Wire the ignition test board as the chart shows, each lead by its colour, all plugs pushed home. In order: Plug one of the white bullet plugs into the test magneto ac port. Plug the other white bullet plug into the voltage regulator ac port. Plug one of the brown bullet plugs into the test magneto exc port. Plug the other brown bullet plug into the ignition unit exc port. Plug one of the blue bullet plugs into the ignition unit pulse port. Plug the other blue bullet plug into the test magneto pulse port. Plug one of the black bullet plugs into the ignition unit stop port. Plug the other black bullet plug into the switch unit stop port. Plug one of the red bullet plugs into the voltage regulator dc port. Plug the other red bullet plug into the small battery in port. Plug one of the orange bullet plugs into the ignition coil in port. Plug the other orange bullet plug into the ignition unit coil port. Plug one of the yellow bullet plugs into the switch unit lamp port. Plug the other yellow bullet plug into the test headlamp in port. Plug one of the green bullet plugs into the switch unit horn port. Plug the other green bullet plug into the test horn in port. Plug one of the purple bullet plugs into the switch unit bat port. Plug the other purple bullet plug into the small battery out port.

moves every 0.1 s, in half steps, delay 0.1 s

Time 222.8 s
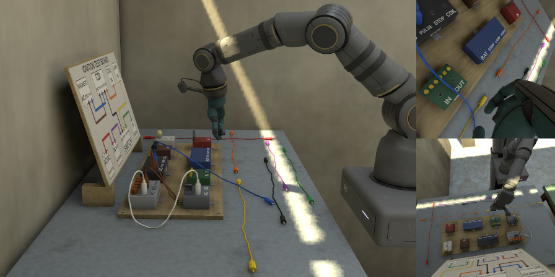C515 R509582551509587451524545586013t514522591i515557592m505537563e566509512

R580508452494542465500
R579512453495540463500
R579518453496540465500
R577528454498540463500
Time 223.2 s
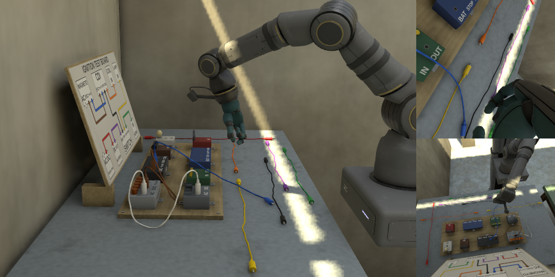C515 R522583544513583446550541576013t514522591i515557592m505537563e568507510

R573536456498540463500
R565550461500540462500
R556562467500540462500
R545576474503540462500
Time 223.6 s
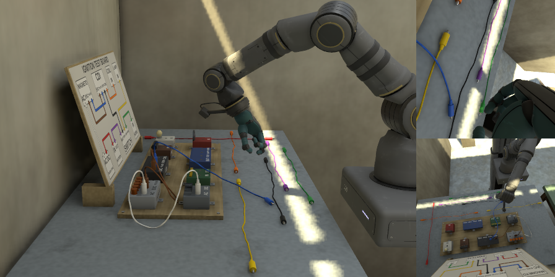C515 R533589537517580442572530563013t514522591i515557592m505537563e567507507

R534584479503538462500
R527592484504534464500
R522592488502528471500
R515580491501520479500
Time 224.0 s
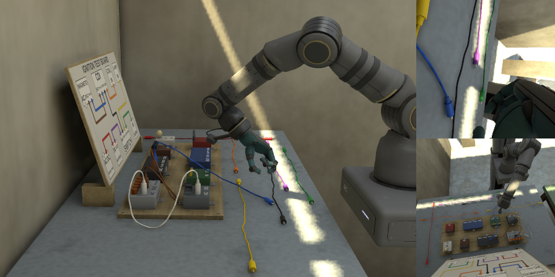C515 R538601534521577440587513547013t514522591i515557592m505537563e560516508

R510560495
R504536498
hold
R500506500
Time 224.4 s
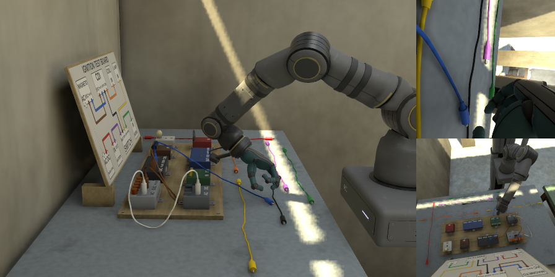C515 R540610533522576439591507541013t514522591i515557592m505537563e555524509

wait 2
R500508500502500501500
R503518499
R503528499503500502500
R503530499
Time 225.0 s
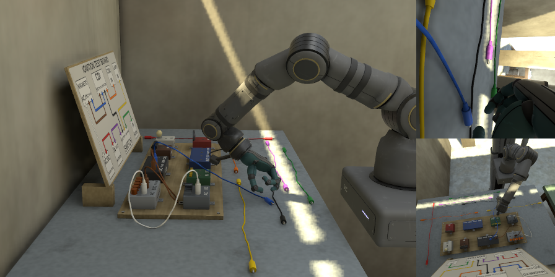C515 R540612533522576439591507541013t514522591i515557592m505537563e555524509

R503528499
R502524501502502501500
R502518501
R500512500
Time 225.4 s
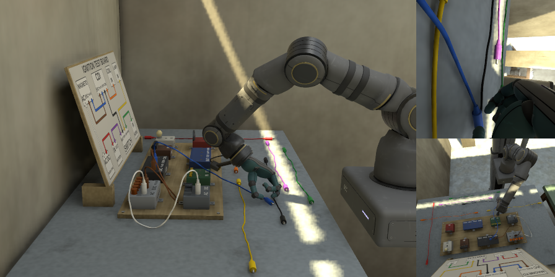C515 R540616532521577440591507541013t514522591i515557592m505537563e554527509

R500508500
hold
hold
hold
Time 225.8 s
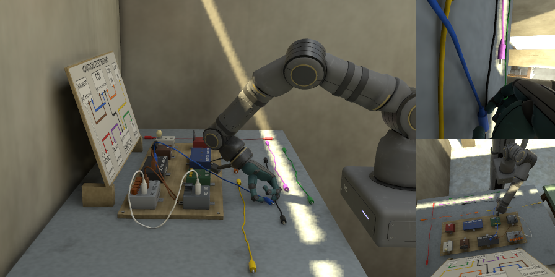C515 R540618532521577440591507541013t514522591i515557592m505537563e554527509

hold
Rt500505500i500495500
hold
Ri500495500
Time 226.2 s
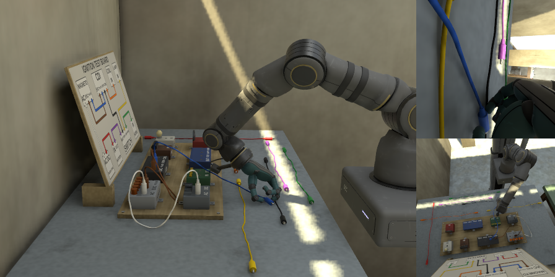C515 R540618532521577440591507541012t514522591i515557592m505537563e554527509

Ri501494500
Ri501494500
Rt501502499i501494499
Rt500500498i500497498
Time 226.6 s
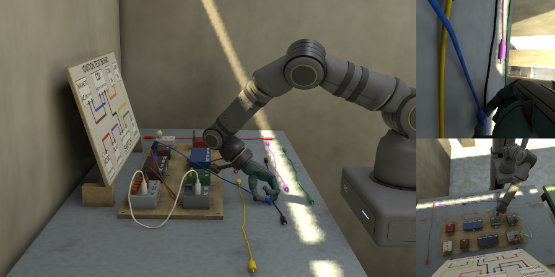C515 R540618532521577440591507541004t514526591i515549592m505537562e554527509

Rt501508496i501491495m500500498
Rt502514493i503487491m500500497
Rt502515492i503485490
Rt502516492m500500497
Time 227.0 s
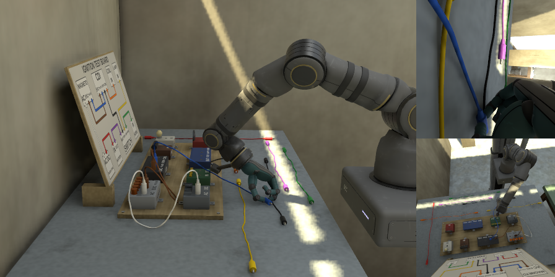C515 R540618532521577440591507541003t515526590i515548592m505537561e554527509

hold
Rm500500497
Ri503485490
hold
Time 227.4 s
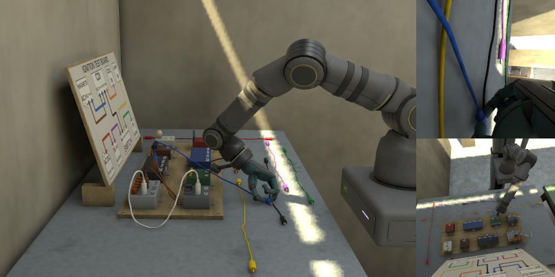C515 R540618532521577440591507541003t515527591i516548592m505537558e554527509

Ri503484490m500500498
hold
hold
Rt502517491m500500498
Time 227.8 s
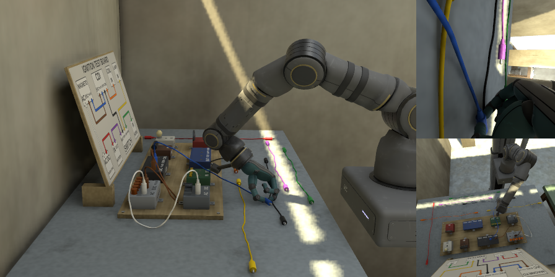C515 R540618532521577440591507541003t515527591i515547592m505537555e554527509

R500498500
R502494501
R502488501
R502482501m500501499
R500478500
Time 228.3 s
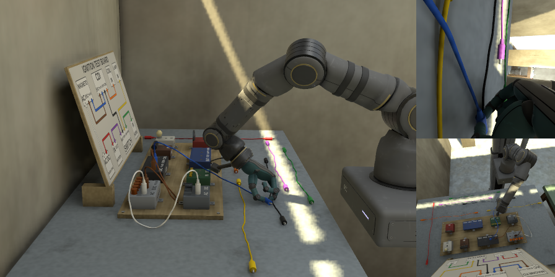C515 R540617532520577440591507541003t515527591i515547592m505537553e554527509

R499474502
R499474502
R499480502
hold
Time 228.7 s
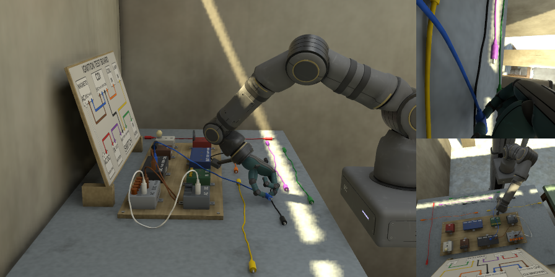C515 R540614533520577440591507541003t515527591i515547592m505538553e555525509

hold
R500498500
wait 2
R500510500
R500520500
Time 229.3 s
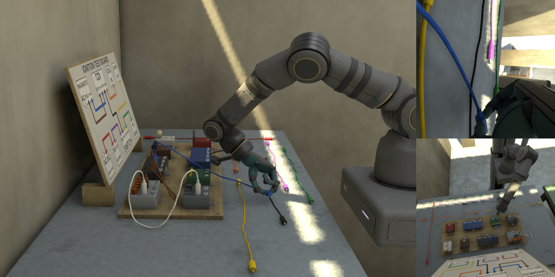C515 R540612533521577440591507541003t515527591i515547592m505538553e555524509

R501528498
R500528500
R502522501
hold
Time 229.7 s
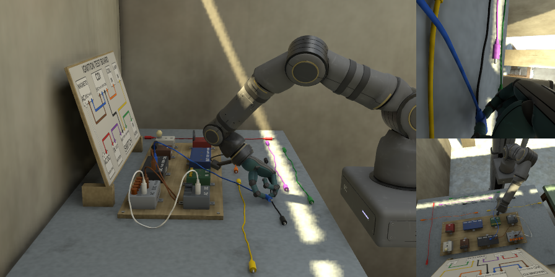C515 R540616532521577440591507541003t515527591i515547592m505538553e554526509

R500506500
R500502500
hold
hold
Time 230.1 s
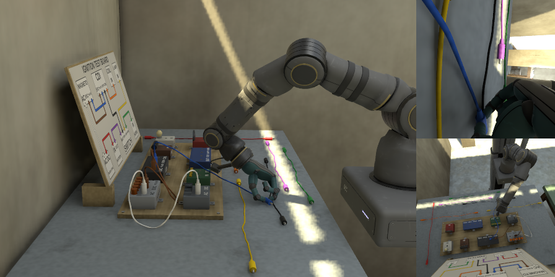C515 R540618532521577440591507541003t515527591i515547592m505538553e554527509

hold
hold
R502500501
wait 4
Rt501512494i502489493m500499502
Rt500503497i500501497m500498506
Rt500496500i499509499m500500507
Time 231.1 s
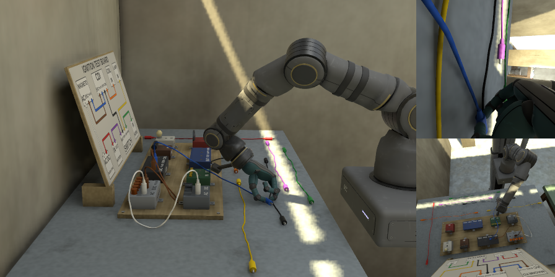C515 R541618532521577440591507541003t515527591i516547593m505537553e554527509

Rt499494501i497510499m500501506
Rt499493501i498509500m500500505
Rt499497500i499503500
Rt500500499
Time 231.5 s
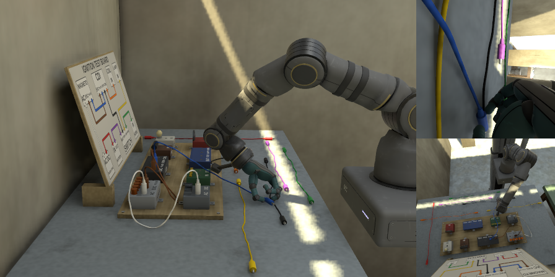C515 R541618532521577440591507541012t514522591i514557591m505537561e554527509

hold
Ri500499500
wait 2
R499498502
R499492502
R499484502
R500474500
R502468501
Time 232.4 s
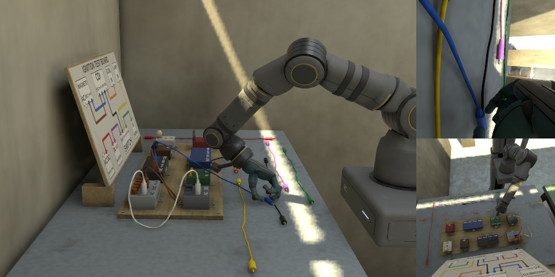C515 R541617532521577440591507541012t514522590i514557591m505536562e554527509

R500466500
R502472501
R500480500
hold
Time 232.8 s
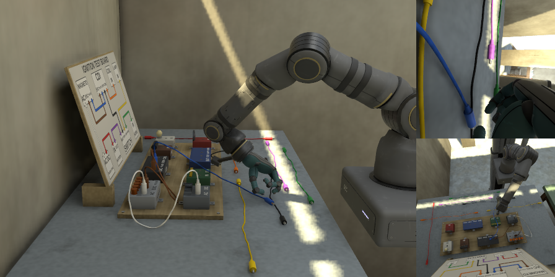C515 R541612533520577440591507541012t514522590i514557591m505536562e555524509

hold
hold
hold
R500510500498498499500
R500520500498496499500
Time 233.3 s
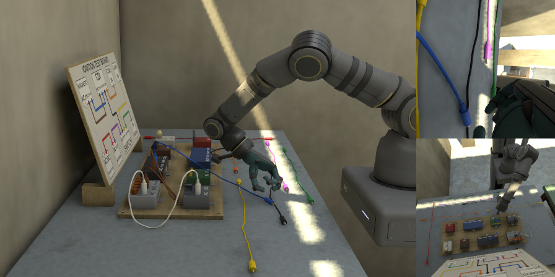C515 R541611532521577440591507541012t514522590i514557591m505536562e556523509

R498528499497494498500
R497530501497494498500
R497528501497494498500
R499524502
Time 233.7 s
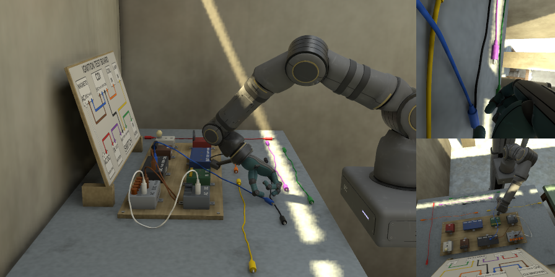C515 R540615532523576440590507543012t514522590i514557591m505536562e555525509

R500518500
R500512500
hold
hold
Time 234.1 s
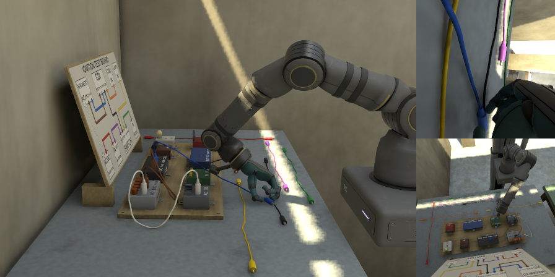C515 R541618532524576439589507544012t514522590i514557591m505536562e553528509

hold
hold
hold
Ri500500501
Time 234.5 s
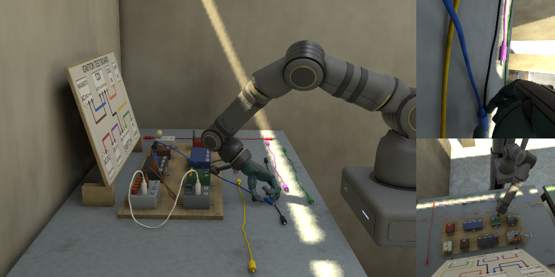C515 R541618532524576439589507544012t514522590i514557591m505536562e553528510

Rt500502500i500498500
R502502501t501504500i501495500
R502504501
Rt500503500i500495500
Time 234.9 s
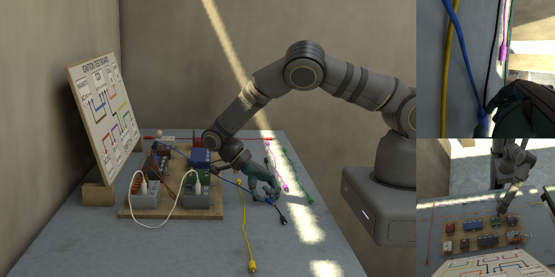C515 R541618532524576439589507544009t515524590i515555591m505536562e553528510

Rt500502500i501495500
Rt500502500
Rt500502500i500501500
Rt500502500i500501500
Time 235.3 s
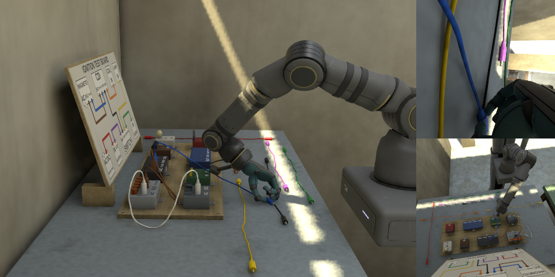C515 R541618533524576439590506544005t515527590i515553592m505536562e553528510

Rt500502500
Rt500503500
Rt500503500
Rt500503500
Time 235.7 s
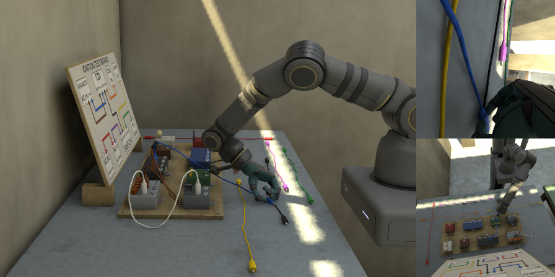C515 R541618532524576439589507544003t515530590i515554591m505536562e553528510

Rt500500499i500498499
Rt501505497i502492497m500500498
Rt502511493i503487494m500500497
Rt502513492i503485492
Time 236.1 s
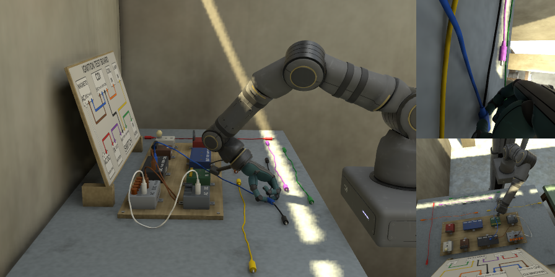C515 R541618532524576439590506544001t515531590i515553591m505536561e553528510

R497502501m500500497
Rm500500497
R497500501t502514492
R498496499m500500497
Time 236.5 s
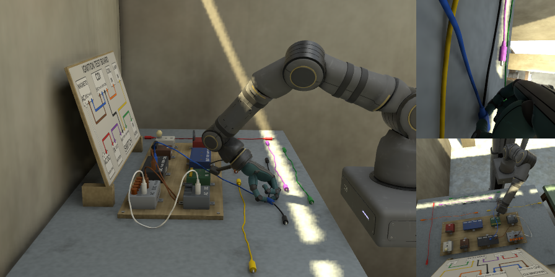C515 R541618533524576439590507544001t515531590i515552591m505536558e553528510

R498490499
R498484499
R500478500m500500498
R502474501
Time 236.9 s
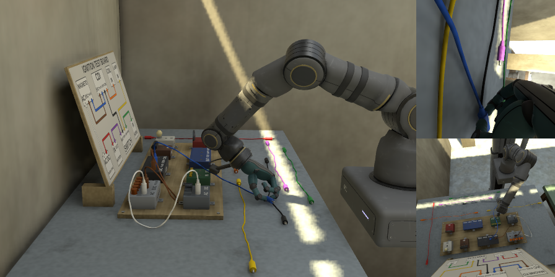C515 R541617532524576439589507544001t515531590i515552591m505536555e554528509

R502474501
Rm500501499
R499488502
hold
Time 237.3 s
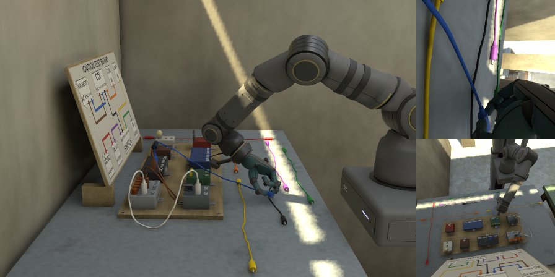C515 R541613532524576439589507544001t515531590i515552591m505537553e555525509

hold
hold
hold
R494470501502498504500
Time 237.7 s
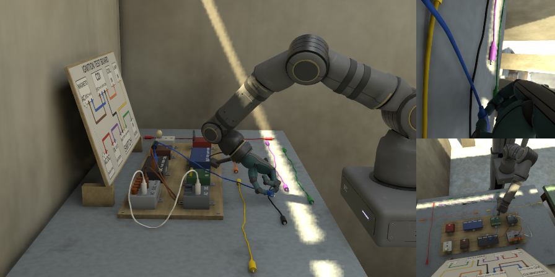C515 R541613532524576439589507544001t515531590i515552591m505537553e555525509

R486442503505494510500
R480420502509486520500
R477416502514480530500
R475420503517476537500
